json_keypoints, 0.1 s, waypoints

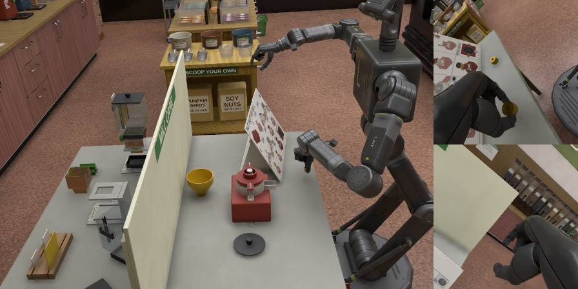R 466 -385 361, 50 5 -87, 86 7 50, 22, tips 15 21 124, 15 73 125, 7 43 74, -10 40 66, -22 39 60. L 277 42 50, 0 0 -100, 0 100 0, 9, tips 15 -30 124, 15 -63 125, 6 -44 64, -10 -41 57, -22 -40 52. Base. Camera 538 1673 1133, 6 -86 -50, -100 -3 -7
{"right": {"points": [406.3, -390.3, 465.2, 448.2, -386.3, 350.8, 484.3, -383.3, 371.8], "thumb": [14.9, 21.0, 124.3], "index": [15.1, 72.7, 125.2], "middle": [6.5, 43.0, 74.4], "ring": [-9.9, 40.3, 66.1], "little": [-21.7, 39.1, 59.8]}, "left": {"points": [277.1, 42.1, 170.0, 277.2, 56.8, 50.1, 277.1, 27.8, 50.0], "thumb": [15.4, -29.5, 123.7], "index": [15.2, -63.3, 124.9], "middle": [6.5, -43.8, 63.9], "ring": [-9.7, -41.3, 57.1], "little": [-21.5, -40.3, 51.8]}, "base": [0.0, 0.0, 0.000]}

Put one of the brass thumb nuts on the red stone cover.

{"right": {"points": [406.5, -390.1, 465.2, 448.5, -386.3, 350.9, 484.2, -383.6, 371.6], "thumb": [15.1, 21.2, 124.3], "index": [15.1, 72.8, 125.1], "middle": [6.5, 43.0, 74.6], "ring": [-10.0, 40.7, 64.5], "little": [-21.5, 39.1, 59.9]}, "left": {"points": [277.3, 44.0, 172.5, 278.8, 53.3, 52.5, 278.8, 33.3, 52.6], "thumb": [16.4, -45.2, 119.0], "index": [17.5, -49.5, 120.4], "middle": [6.5, -44.8, 62.3], "ring": [-9.7, -41.4, 57.0], "little": [-21.2, -40.3, 51.7]}, "base": [0.1, 0.0, 0.000]}
